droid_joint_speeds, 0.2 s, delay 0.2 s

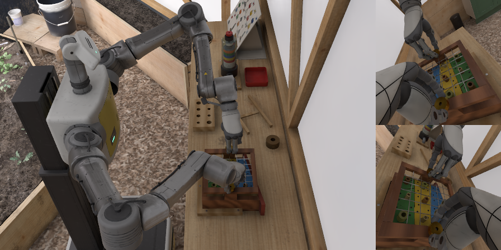R joints 81 84 -81 126 99 -41 -5, 563 -239 135, 0 -1 -100, 47 88 -1, 18, tips 16 34 134, 26 69 135, 7 68 135, -11 45 61. L joints 103 46 -98 116 91 -30 14, 568 -49 136, 0 0 -100, -22 98 0, 18, tips 16 -34 133, 26 -69 135, 7 -67 134, -11 -45 61. Torso joints 647. Base. Camera 517 -1118 1268, -7 73 -69, 100 3 -7

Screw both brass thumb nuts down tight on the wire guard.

[-0.02, 0.07, -0.13, 0.22, -0.79, 0.13, 1.13, 0.97, 0.000, -0.007, 0.005, 0.000, 0.000, 0.000, 0.000, 0.000, 0.000, 0.000, 0.000, 0.000, -0.17, -0.05, 0.33, -0.26, 0.88, -0.28, -1.31, 0.97, 0.000, 0.000, 0.000, 0.000, 0.000, 0.000, 0.000, 0.000, 0.000, 0.000, 0.000, 0.000, 0.000, 0.000, 0.000, 0.00]
